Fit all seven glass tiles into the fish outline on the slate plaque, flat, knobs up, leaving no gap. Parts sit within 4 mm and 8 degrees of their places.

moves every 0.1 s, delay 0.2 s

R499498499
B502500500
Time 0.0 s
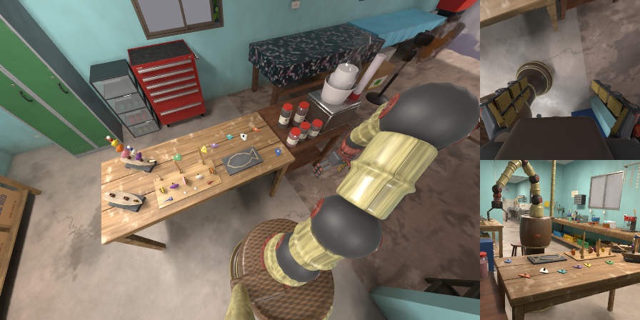C556 R618692360500600500597500523132e575545304

B507499502
B514498504
B521497505
B527496506
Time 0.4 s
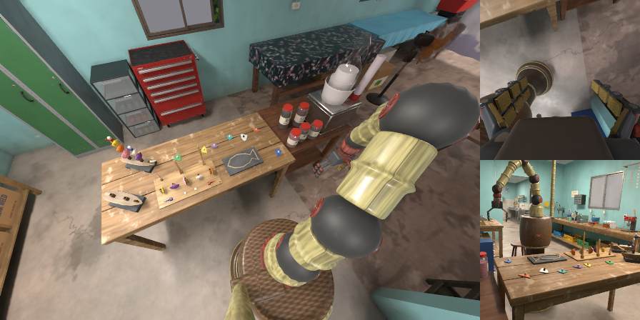C556 R618691361500600500597500523132e575545304

B533496508
B537495509
B540495510
B541495510
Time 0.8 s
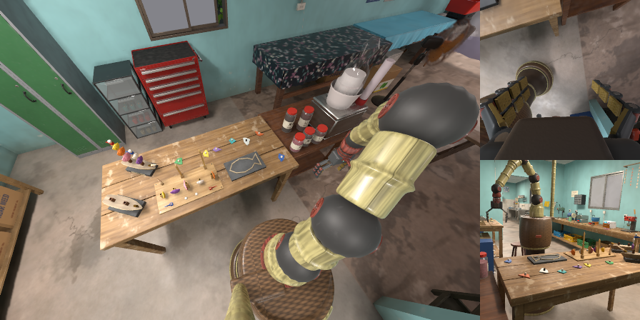C556 R618692361500600500597500523132e575546303

B542495510
B541494510
B538495510
B535496509
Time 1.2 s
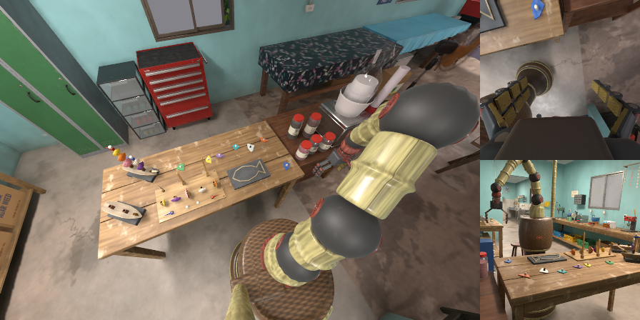C556 R618692360500600499597500523132e575545301

B530496507
B524496506
B518497504
B512499502
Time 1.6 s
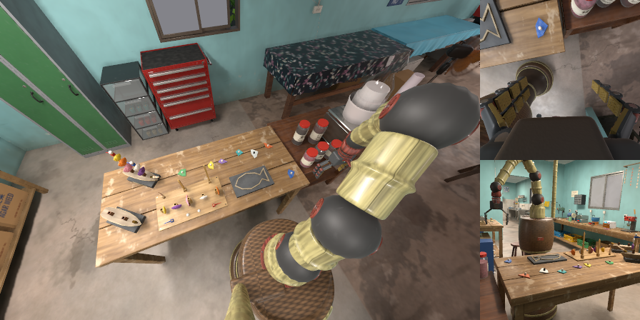C556 R618692359500600499597500523132e575545301

hold
hold
R499498498
hold
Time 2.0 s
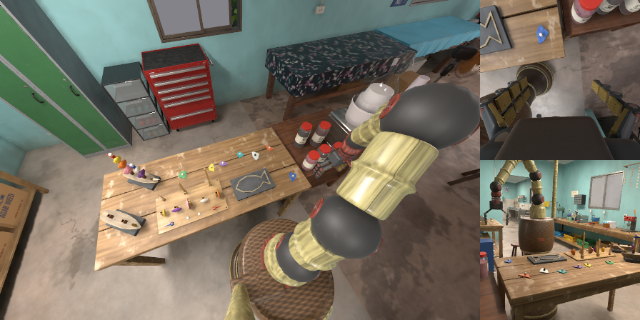C556 R618692359500600499597500523132e575545302

hold
hold
hold
hold
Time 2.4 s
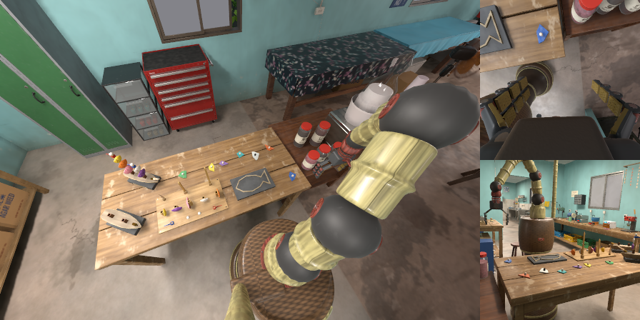C556 R618692360500600499597500523132e575545304

R498499499500501500460
R491502506500504500460
R482507514501507500460
R470513523501511500500
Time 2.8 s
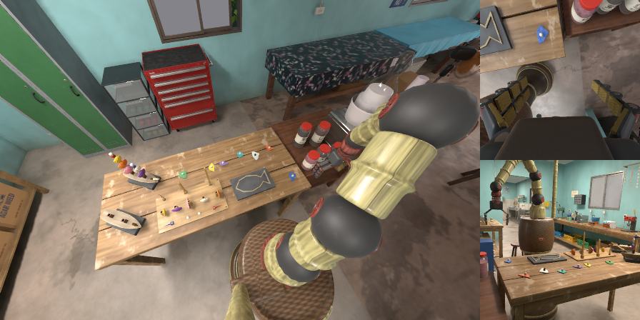C556 R618692361500600499598500522132e575545304

R462518530500515500460
R456521535500518500460
R454523538501520500460
R452524538501521501460
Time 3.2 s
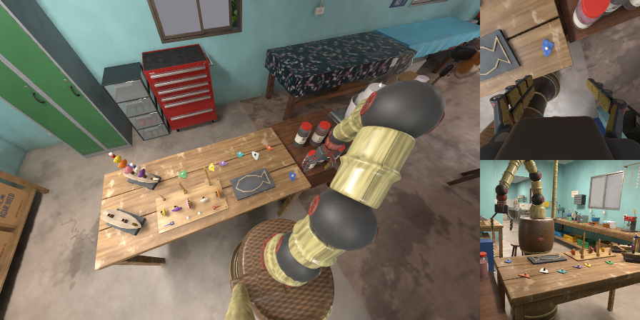C556 R604699372500600499600500503111e571549312

R452524538501521501460
R453523538501520500460
R453523538501520500460
R452524538502521501460
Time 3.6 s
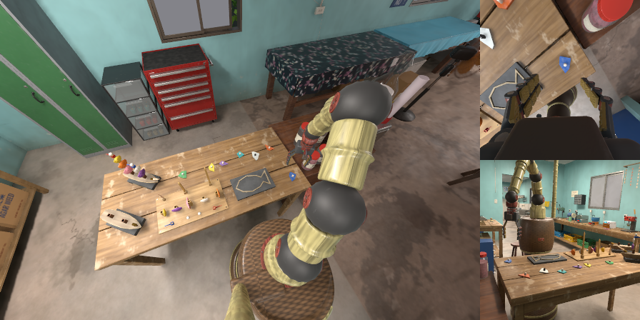C556 R584710389501600499596499472092e564557326

R452524539502521501460
R453523539501521501500
R453523539501521501500
R453524538501521501500
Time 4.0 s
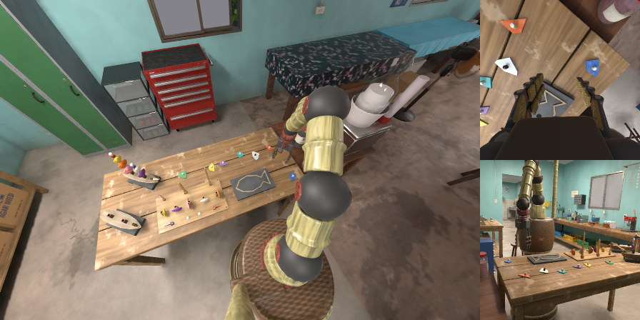C556 R564721406501600499583499444069e555568339

R453524538501521500500
R455522537502519500500
R459519533502517501500
R468513526501513501500
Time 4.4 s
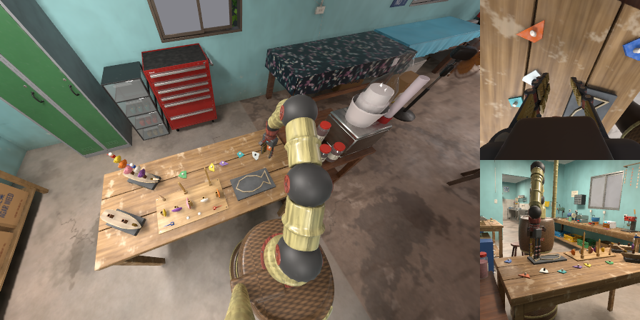C556 R545732423501600498561498421049e544583351

R478509518501510501500
R488503510
hold
R501498499
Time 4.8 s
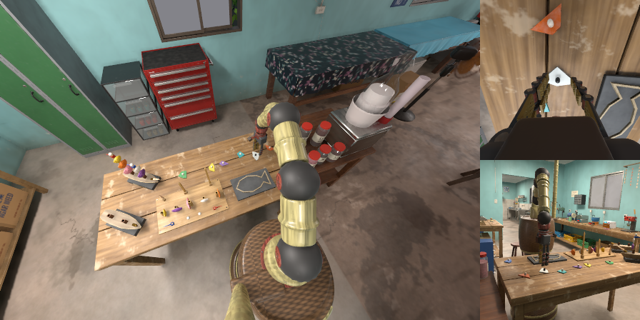C556 R533738433500600499546499411049e537594357

hold
hold
hold
hold
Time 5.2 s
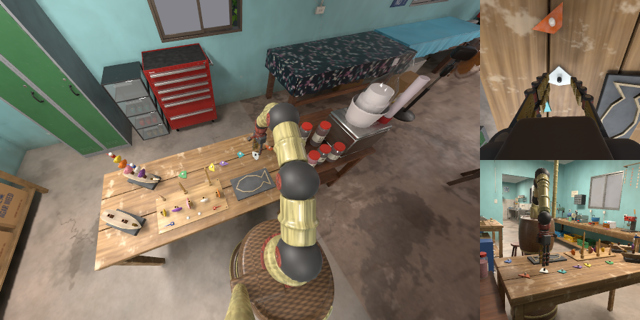C556 R532738433500600500546500411049e536595358

R501497498
hold
hold
hold
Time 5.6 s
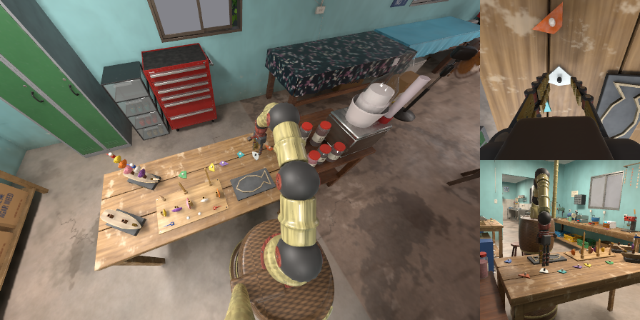C556 R532738433500600500546500411049e536595357

hold
R496506498500500500482
R493514497
R493519496
R494517498
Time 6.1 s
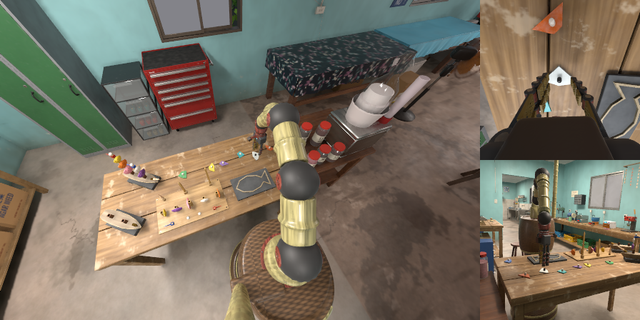C556 R532739433500600500546500411049e536595358

R496511498501500500460
R499504498501500500461
R501499499
hold
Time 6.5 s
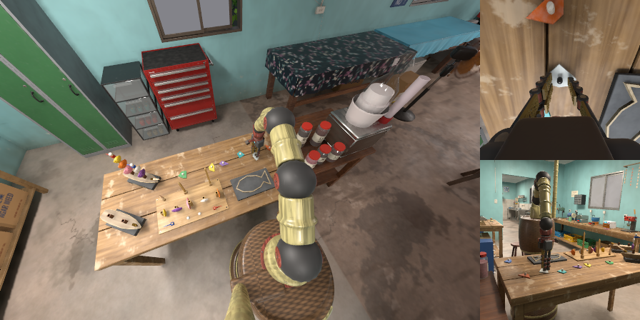C556 R529747432500600500546500411031e534601359

hold
hold
hold
hold
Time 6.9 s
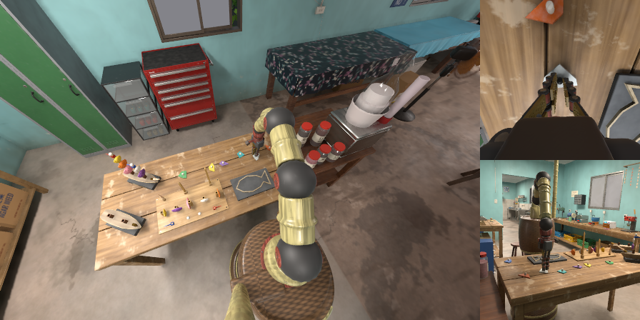C556 R529747432500600500546500411013e534601360

R499497499
hold
hold
hold
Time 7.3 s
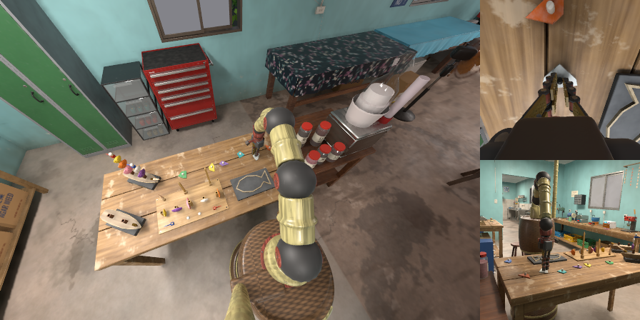C556 R529747432500600500546500411012e534601359

R501490499
R500480498500499500500
R498472493500492500500
R495470485499483500500
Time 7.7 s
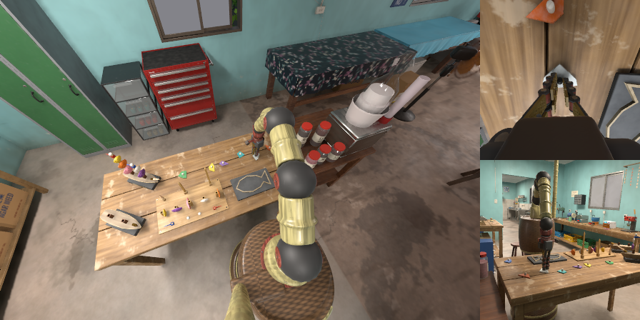C556 R529746432500600500546500411012e534600359

R492473478500473500500
R490479472500464500500
R489487466499457499500
R487491464499453499500
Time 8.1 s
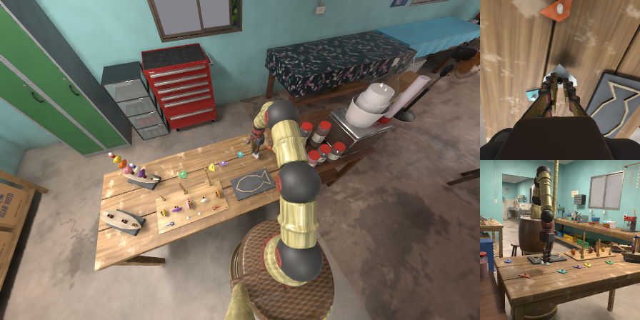C556 R527734427500600501566501425012e533588354

R486496462499451500500
R487498462499451500500
R487499462499451500500
R487498463500450500500
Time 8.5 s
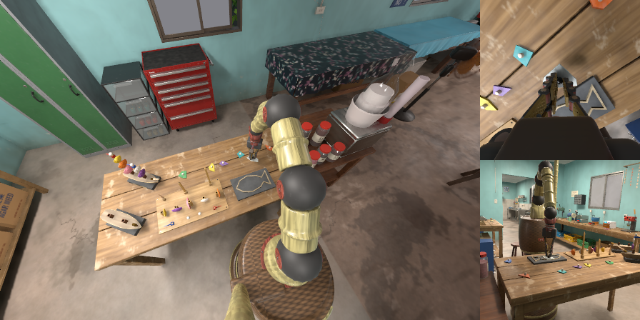C556 R522731412500600500599500484012e530579347

R487498463500450500500
R487498462499451500500
R487499462499451500500
R488499463500451500500
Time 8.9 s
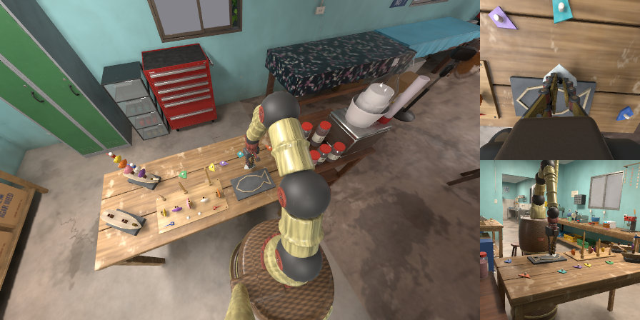C556 R516731397501600501584499555012e526573340

R487498463500450501500
R488498463499451500500
R489498466499455500500
R490500469499460500500
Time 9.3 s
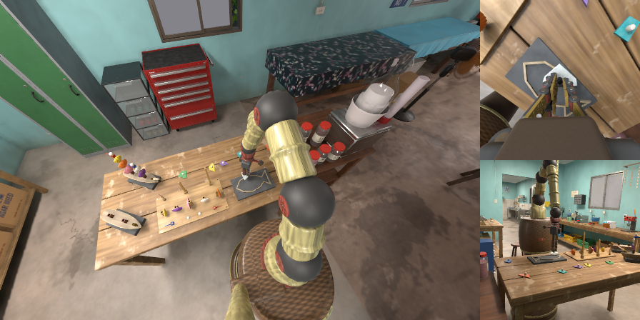C556 R510731381500600501525499597012e522568334

R492508477500468501500
R495517483500477501500
R499519491500488500500
R500515497
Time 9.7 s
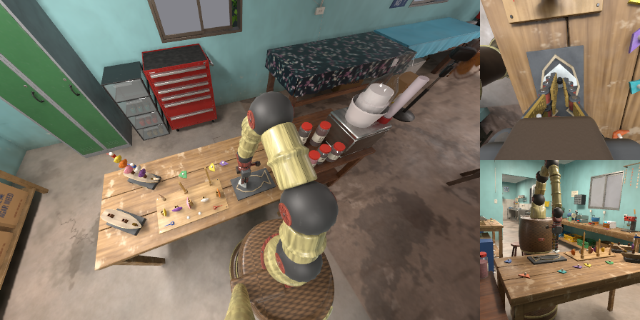C556 R505732369500600500466500594012e518566330

R501507499
hold
hold
R501498499
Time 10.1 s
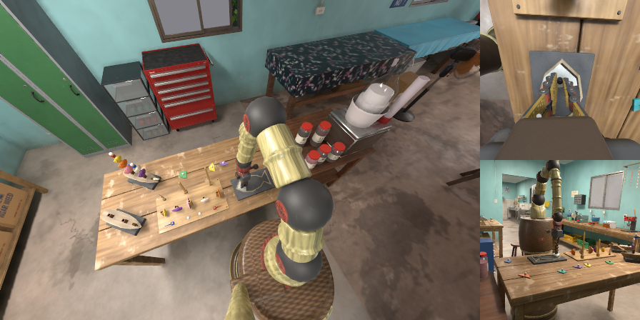C556 R504740366500600500456500590012e516571332

hold
hold
hold
R502499500
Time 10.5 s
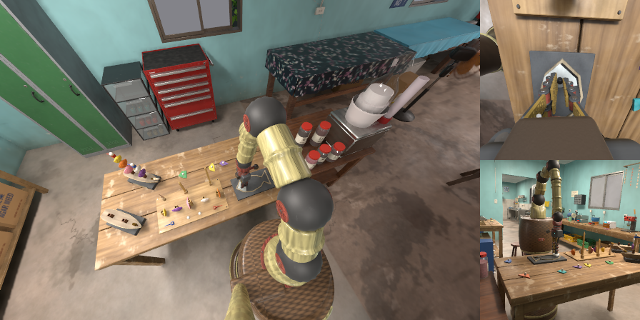C556 R504740366500600500456500590012e516571333

hold
hold
hold
R501498502
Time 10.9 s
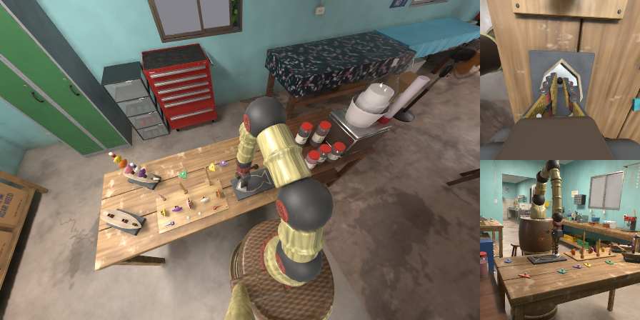C556 R504740366500600500456500590012e516572333

R502499504
R502501503
R501502501500501500500
R501503500
R501504499
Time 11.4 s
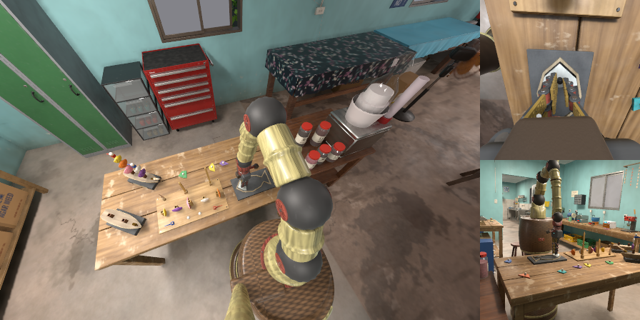C556 R505740367500600500456500590012e516572333

R500504498
R498503498500500501510
R499502499500500501509
R500501499500500500500
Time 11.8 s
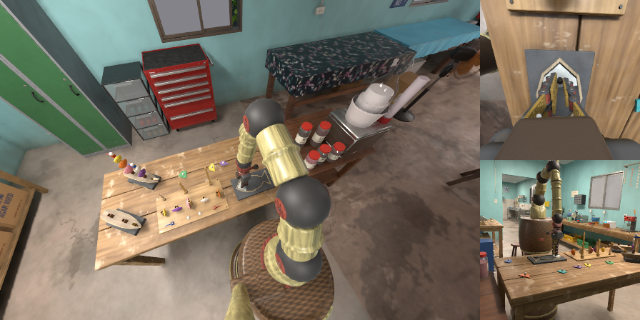C556 R504743367500600500457500590012e515574335

hold
hold
hold
hold
